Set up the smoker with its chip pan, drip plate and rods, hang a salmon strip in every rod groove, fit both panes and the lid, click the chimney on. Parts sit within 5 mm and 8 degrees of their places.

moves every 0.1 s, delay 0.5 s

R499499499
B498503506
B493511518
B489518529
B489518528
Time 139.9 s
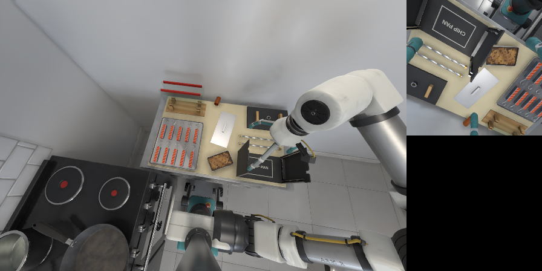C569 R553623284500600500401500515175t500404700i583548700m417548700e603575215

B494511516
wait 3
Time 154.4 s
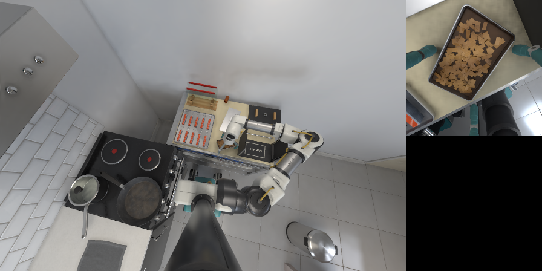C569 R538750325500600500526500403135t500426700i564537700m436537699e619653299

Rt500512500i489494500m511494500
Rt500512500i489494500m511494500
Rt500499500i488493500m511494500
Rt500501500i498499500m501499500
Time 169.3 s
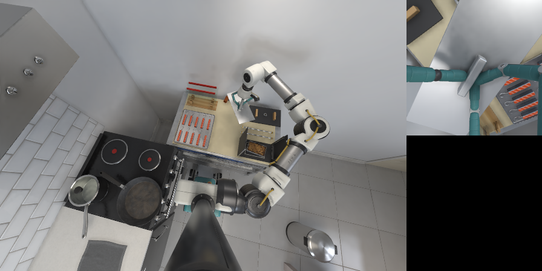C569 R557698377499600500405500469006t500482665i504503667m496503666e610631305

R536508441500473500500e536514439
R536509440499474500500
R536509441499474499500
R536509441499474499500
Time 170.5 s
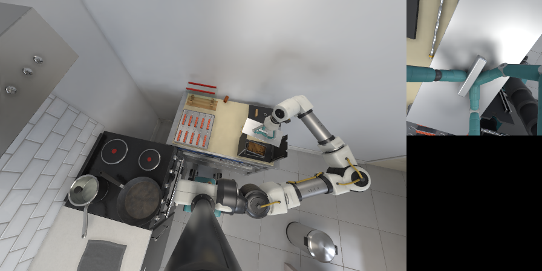C569 R589702328500600500462500408006t500482665i504503667m496503666e639641256

hold
hold
R498499499493501499500
R498502499487501499500
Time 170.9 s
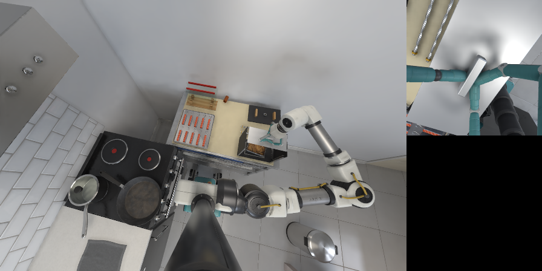C569 R594703319499600500476500403006t500482665i504503667m496503666e640645245

R497511500486501499500
R498520500490500499500
R498528498
R498533497498500500500
R498539498e500506496
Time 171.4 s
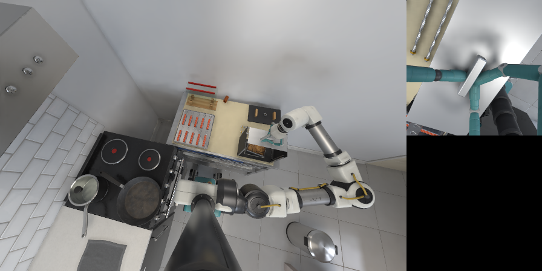C569 R594704319499600499477499403006t500482665i504503667m496503666e640645245

R499545500
R499554500
R499561499
R499562499
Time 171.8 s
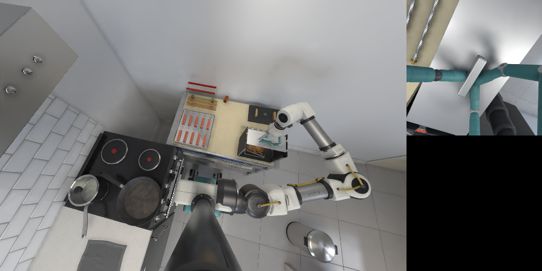C569 R594709317500599486476487404006t500482665i504503667m496503666e640645252

R498557499
R498545499
R498534498
R499525498
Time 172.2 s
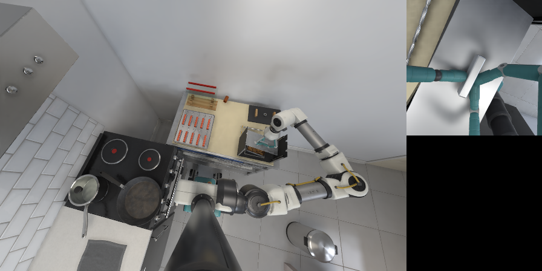C569 R594723318500599485476486404006t500482665i504503667m496503667e640647252

R499520499t500506497i492495495m508495495
R499513499t500502499i497498499m503498499
R498507499t500499500i501500500m499500500
R498505499t500498501i501500500m499500500
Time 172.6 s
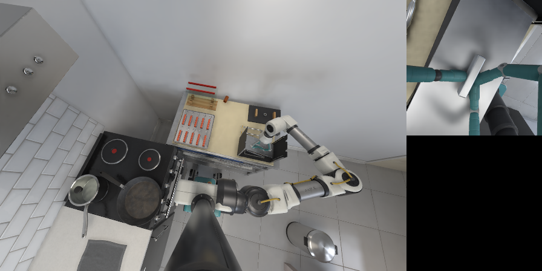C569 R594742318500599485476485404006t500482665i504503667m495503666e639651254

Rt500497501i502501500m498501500
Rt500496502i502501500m498501500
Rt500495502i503501500m497501500
Rt500495503
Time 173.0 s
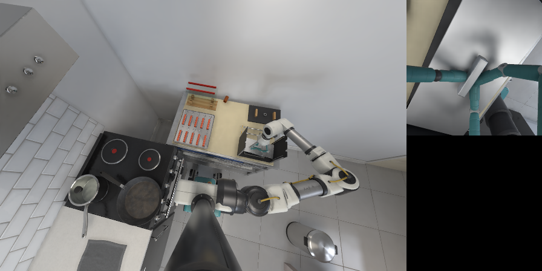C569 R594749318500599486476486404006t500483664i504503667m495503667e639653255

Rt500494503
Rt500494503
Rt500494505i499498501m501499501
Rt500495504i497497500m503498501
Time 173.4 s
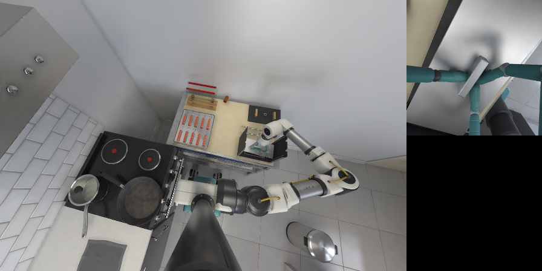C569 R594750318500599486476486404010t500482663i506505667m493504667e640653256

Ri496497500m504498501
Ri495498500m504498500
Rt500496504i499500500m501500500
Rt500500501i496498497m504498497
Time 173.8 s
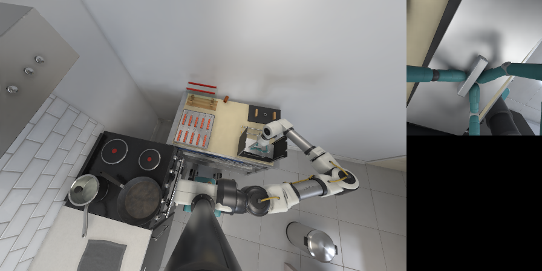C569 R594749318500599486476487404014t500480663i508505667m491505667e640653256

Rt500504499i492496494m508495494
Rt500506498i489494492m511494492
hold
R499500498499498500500t500505499i489494493
R498499497499497500500m510494494
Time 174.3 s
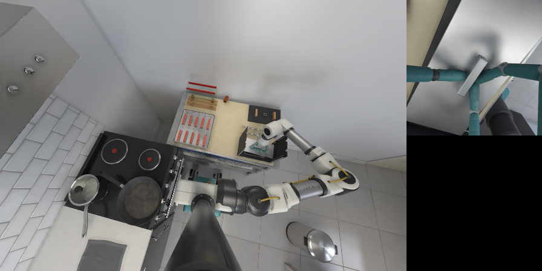C569 R594749318500599486476487404009t500480664i505503668m494503668e640653256

R497500496499495500500
R496501495500495499500t500504499i492495495m508496495
Rt500501500i497498499m503499499
Rt500499500i500501500m500501500
R497501497499499500500i501501500m499501500
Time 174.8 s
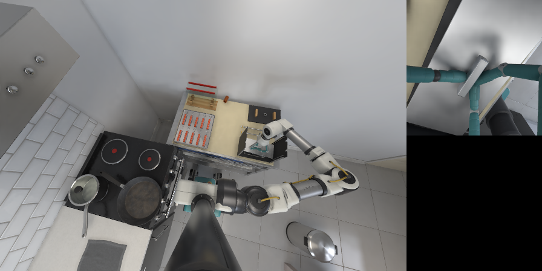C569 R594750318500599486476487404006t500482663i504503666m495503666e640653256

R498501498t500498500i502501500m498501500
hold
hold
Rt500498501
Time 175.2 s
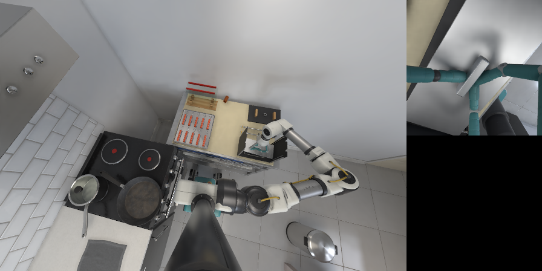C569 R594750317501599486481487403006t500482663i504503667m495502666e639653255

Ri502501501m499501501
Rt500498502
hold
Rt500498502
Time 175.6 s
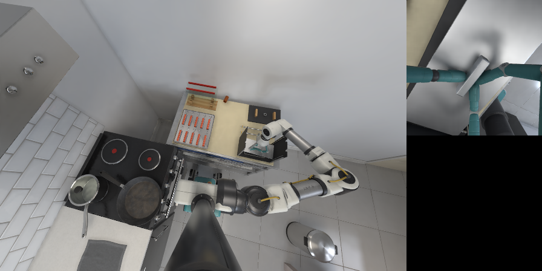C569 R594750317501599486481486403010t500480662i506504666m494503666e639653256

Rm499501501
R499500498501500500500t500497502
R500500499504501500500
R502499500508503500500i501500501m498501501
R503498500511504500500
R504498500512504500500t500498502m499500501
R503498500
Rt500502499m500499500
Rt500504498i500499500
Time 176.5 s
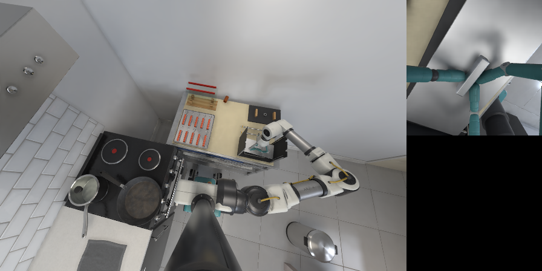C569 R594750317500599488481488403012t500480663i507504667m493504666e640653255

R499499500501500500500t500499503i498498501m502499501
Rt500501504i496497501m504498501
Rt500501503
Rt500504501i496498500m504498500
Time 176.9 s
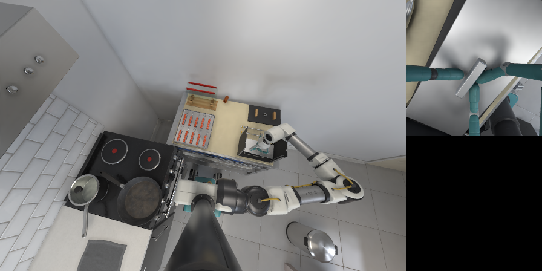C569 R595749318500600499477499403014t500477665i507505667m492505667e641653247

Rt500501500i498499499m502499499
Rt500504497i494496495m506497495
R499500499t500508495i490494492m510495492
Rt500509495i488493492m512494492
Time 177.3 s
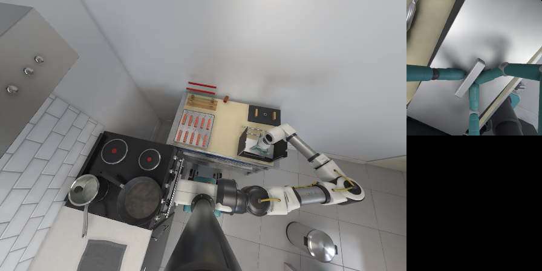C569 R595749319500600500477500403010t500479667i505503668m494503668e641653246

hold
R498497498
R498496497
R498493496
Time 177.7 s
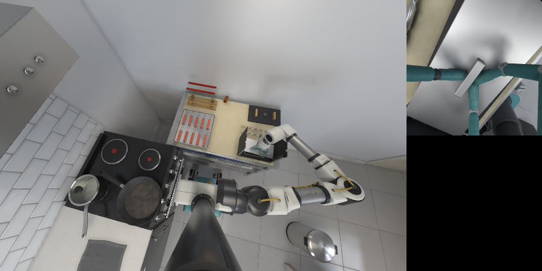C569 R595749318500600500477500403008t500481667i505503668m494502668e641653246

R498491496
R498487496
R498483497
R498482498
R498481499
R498485500
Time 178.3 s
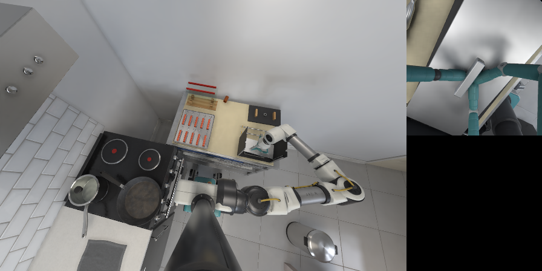C569 R595749318500600500477500403008t500481666i505502668m494502667e641653245

hold
R499495499
hold
hold
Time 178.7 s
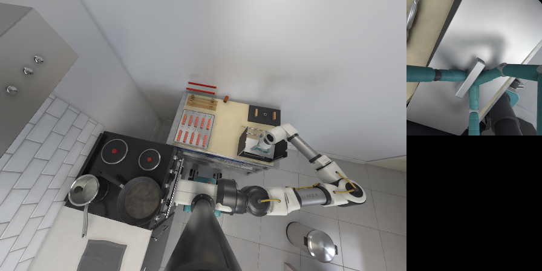C569 R595745317500600500477500403006t500482666i504502667m495502667e641652244

hold
R499493501
R499486502
R499477502
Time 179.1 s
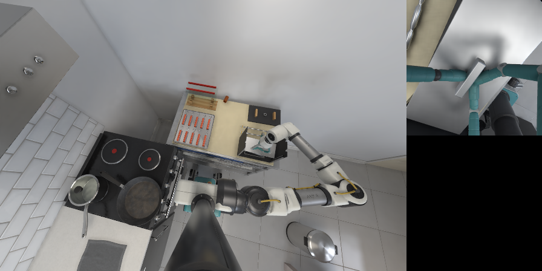C569 R595742317500600500477500403006t500482666i504502667m495502667e641652243

R499469501
R499461501
R499454500
R498449500t500509496
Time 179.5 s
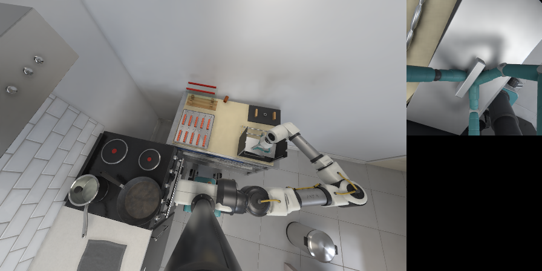C569 R595741317500600500477500403006t500482666i504502667m495502667e641652243

R498445499
R498444499
R498444499
R498446499
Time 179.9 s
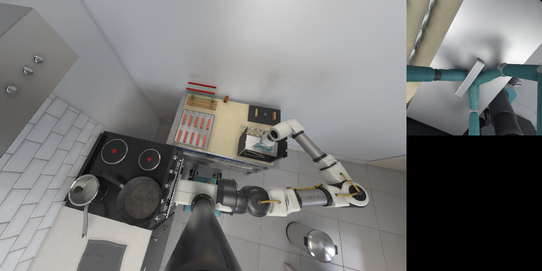C569 R595732318500600500477500403007t500481667i504502667m495502667e641651243

R498448500
R497459502
R495471505e498489507
R489483516i489493492e497488519
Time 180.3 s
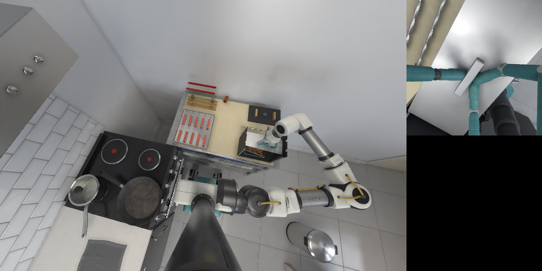C569 R595716318500600500477500403007t500481667i504502667m495502667e641649242

R483490529e495485531
R475494544
R469496556
R465497562
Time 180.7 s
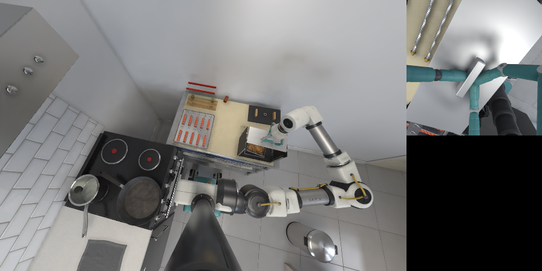C569 R595702319500600500477500403006t500482666i504502667m495502667e641646244

R463498564
R463500565
R463502565
R463508564e468495558
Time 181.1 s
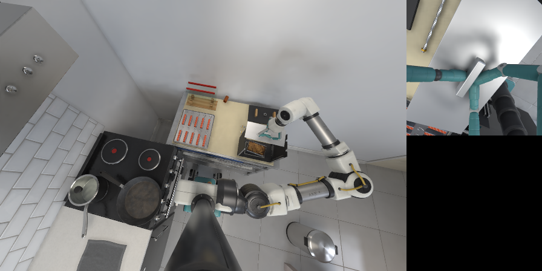C569 R590699328500600500477500403006t500482666i504502667m495502667e639641254

R464516562e466499555
R466526558e467504549
R469535554
R472544548
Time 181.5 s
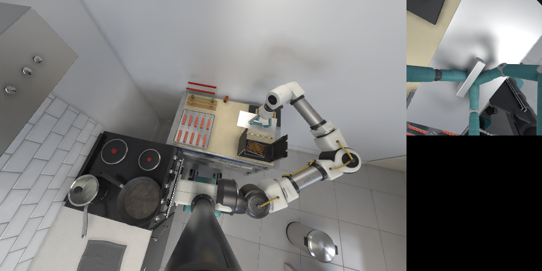C569 R580699348500600499477499403006t500482666i504502667m495502667e632637275

R476552543
R479558537
R481562533
R482564531
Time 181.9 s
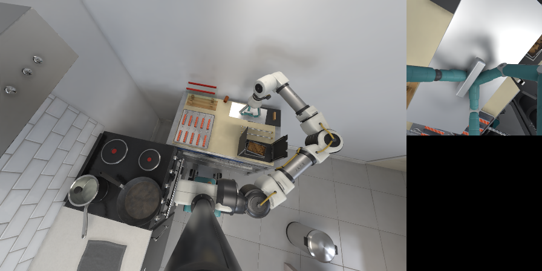C569 R569705367500600499477499403006t500482666i504502667m495502667e622636293

R482564529
R484561526
R487557521
R490550515
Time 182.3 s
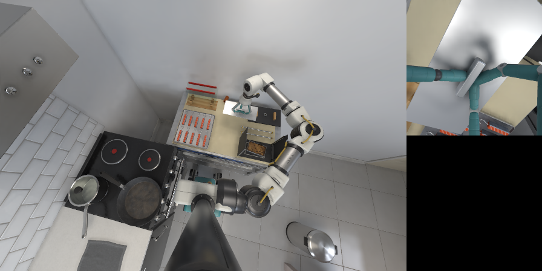C569 R562721381500600499477499403006t500482666i504502667m495502667e612642306

R493544509
R496536504
R498531501t500506497i491495494m509495494
R498520499t500502499i497498498m503498498
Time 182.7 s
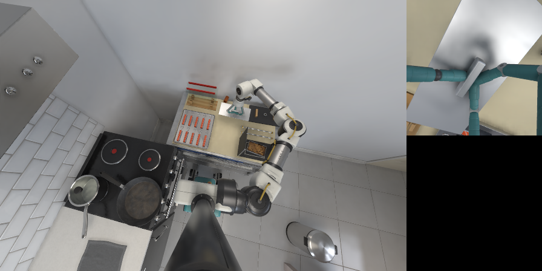C569 R557741390500600499477499403006t500482666i504502667m495502667e603652314

R499512499t500499500i501500500m499500500
R499503499t500499500i501501500m499501500
Rt500499499i502501500m498501500
Rt500498500i502501500m498501500
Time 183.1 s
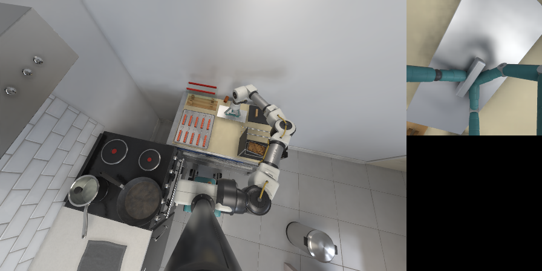C569 R556756393500600499477499403006t500482666i504502667m495502667e597660317

Rt500496500i505503500m495503500
Rt500495501i509505500m491505500
Rt500498501i509505500m492505500
R499497499t500498501i507504500m493504500
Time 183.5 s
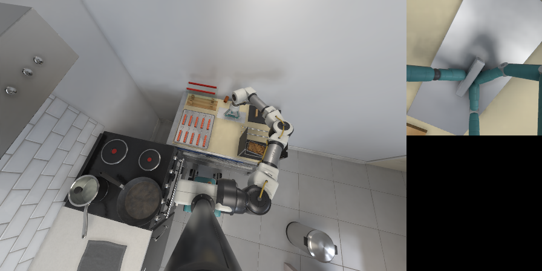C569 R556760393500600500477500403009t500480667i505503668m494503667e597663317

R499487499t500493504i509505500m492505500
R499474498t500488519i511506503m489507503
R502459492500501500500t500486530i514508518m486508518e512477495
R507449484t500490523i510506528m490506528
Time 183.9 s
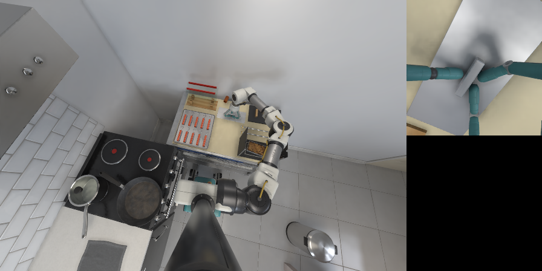C569 R556760393500600500477500403023t500475667i512507668m487507667e597663317

R513445471500502500500t500485511i515509525m485508525
R519444461500503500500t500482503i514508513m486508513
R522444454500504500500t500479501i516509504m484509504
R524444451499504500500t500482501i515508501m485509501
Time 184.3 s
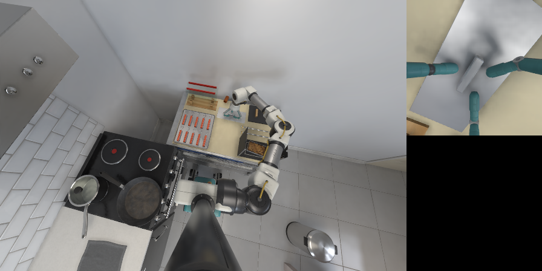C569 R556756393500600500477500403048t500465681i524514670m476514670e597662317

R524445450499504500500t500483500i515509500m485509500
R524445450499504500500t500486500i513508500m487508500
R523445450t500493500
R523445450499503500500t500499500i504502500
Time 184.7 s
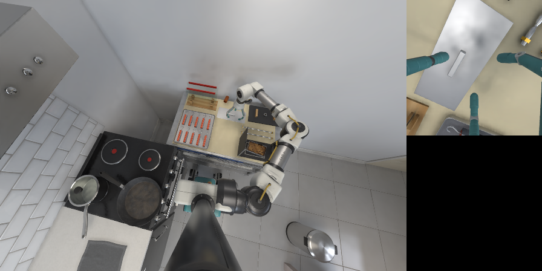C569 R560740385500600501475501403092t500444699i544525699m456525699e606652312

R523445450499503500500t500503500
R524446450499504500500t500503500m499500500
R524447449499504500500t500502500e524486453
R526451448499504499500e522488452
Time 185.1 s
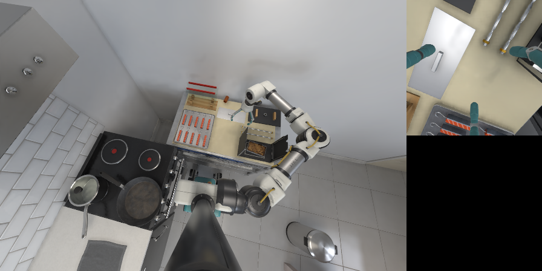C569 R568723370500600501471501404134t500422699i562536700m438536699e619644299

R527463445499504499500e522495448
R528479442499504499500e522505444
R527504444499503500500e522515440
R525526448e519521441
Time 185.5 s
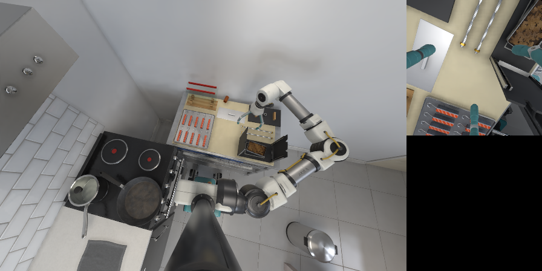C569 R575706355500600501467501406136t500425699i564537700m436537699e628639285

R521546455
R517558461
R515565466
R514566469
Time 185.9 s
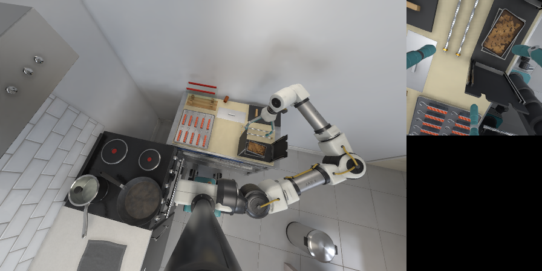C569 R584695339500600501463501407136t500425699i564537700m436537699e635637270

R511567474
R509565479
R505555486
R502543492
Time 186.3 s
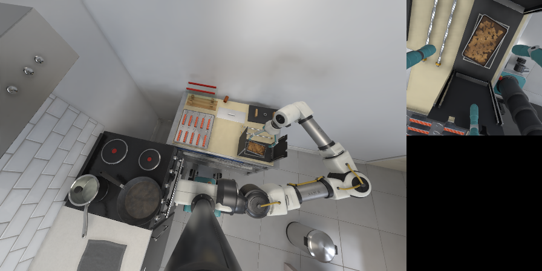C569 R591710325500600501462501407136t500425699i564537700m436537699e640643253

R500526496
hold
hold
hold
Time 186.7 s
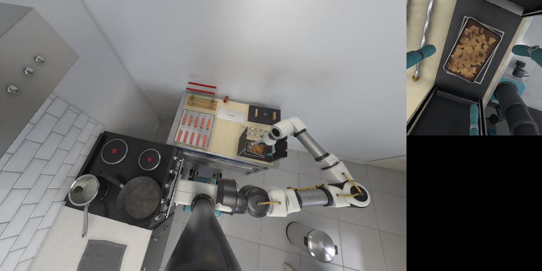C569 R595731318500600500462500407136t500425699i564537700m436537699e641650243

hold
R499507499
R499515499
R499522499
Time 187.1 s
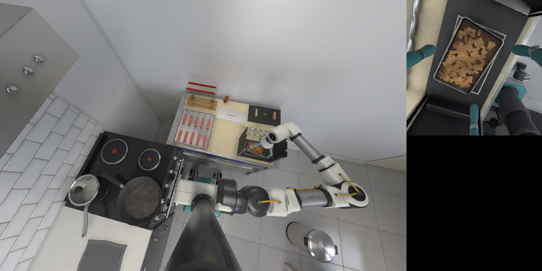C569 R595739316500600500462500407136t500425699i564537700m436537699e641652242

R499525499
R499523499
R498519500
R498512500
hold
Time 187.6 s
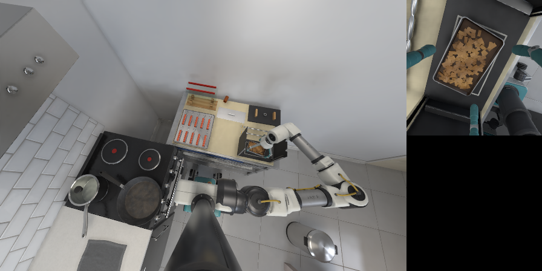C569 R595741316500600500462500407136t500425699i564537700m436537699e641652242

hold
Rt500503500i498499500m503498500
Rt500509500i493496500m508496500
Rt500512500i490494500m511494500
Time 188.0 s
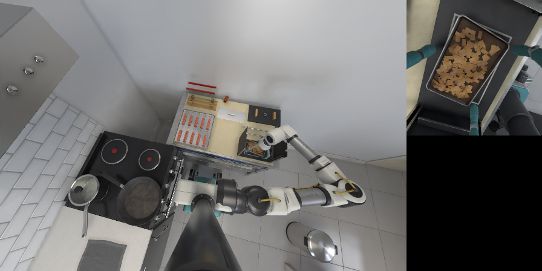C569 R595749316500600500462500407136t500425699i564537700m436537699e641653244

Rt500512500i490494500m511494500
Rt500512500i490494500m511494500
Rt500503500i498499500m502498500
Rt500509500i493494500m507494500
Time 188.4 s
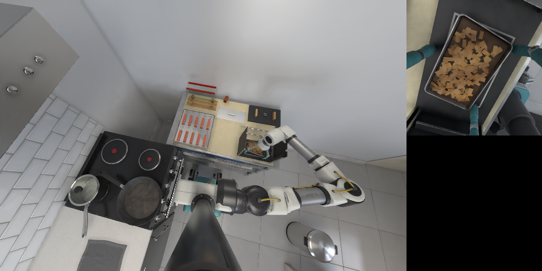C569 R595751316500600500462500407135t500426699i564537700m436537699e641653244

Rt500514500i487489500m513489500
Rt500517500i484487500m516487500
R499499499i487488500m513487500
Rt500516500i492489500m509487500
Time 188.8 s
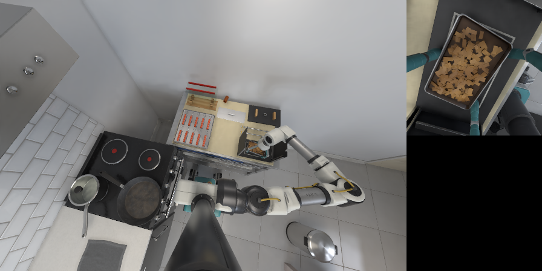C569 R595751316500600500462500407112t500436699i553532700m448532699e641653244

Ri493488499m507487499
hold
Ri494487499m506486499
hold
